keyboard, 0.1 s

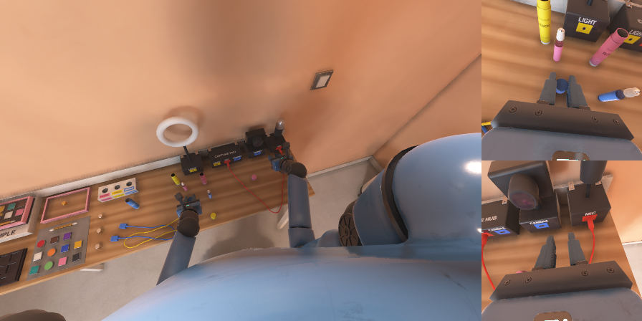R 165 777 511, -25 64 73, 95 0 32, 26. L -235 824 310, -22 65 73, 96 -1 30, 24. Base. Camera 1656, 0 85 53, 100 0 0

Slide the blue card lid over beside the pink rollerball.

L> a1 f4 x3
